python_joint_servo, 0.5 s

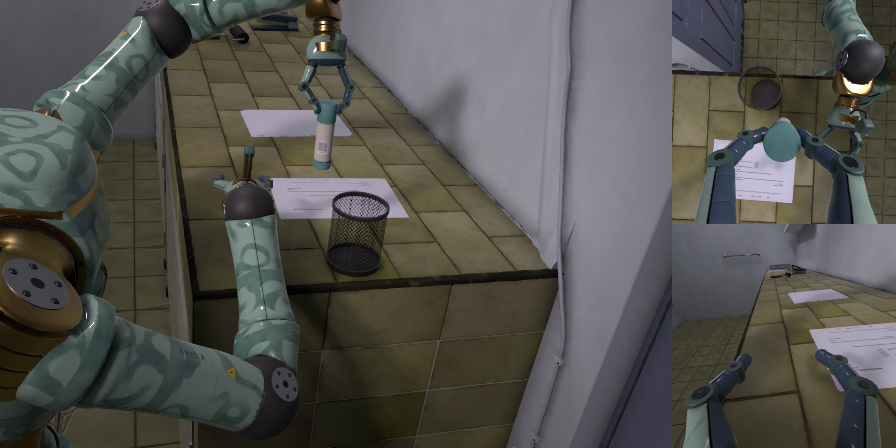R joints 63 -4 -68 103 46 -40 99, 322 276 80, 9 97 -21, 100 -9 0, 49, tips 0 -30 96, 0 30 97. L joints -40 128 75 81 131 -98 34, 426 214 218, 1 -39 -92, -100 1 -2, 19, tips 0 14 95, 0 -16 96. Torso joints 246. Camera 177 -639 527, 28 83 -48, 96 -25 11
right.servo_j([1.102, -0.063, -1.187, 1.804, 0.810, -0.697, 1.722])
right.gripper.move(0.049)
right.move_thumb(0.000, -0.030, 0.096)
right.move_index(0.000, 0.030, 0.097)
left.servo_j([-0.707, 2.228, 1.313, 1.419, 2.282, -1.714, 0.588])
left.gripper.move(0.019)
left.move_thumb(0.000, 0.014, 0.095)
left.move_index(0.000, -0.016, 0.096)
torso.move(0.246)

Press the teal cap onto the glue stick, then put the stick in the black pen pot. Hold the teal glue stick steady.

right.servo_j([1.102, -0.066, -1.188, 1.803, 0.808, -0.698, 1.723])
right.move_thumb(0.000, -0.031, 0.096)
left.servo_j([-0.779, 2.454, 1.297, 1.291, 2.301, -1.600, 0.621])
left.gripper.move(0.004)
left.move_thumb(0.000, -0.013, 0.078)
left.move_index(0.000, 0.022, 0.066)
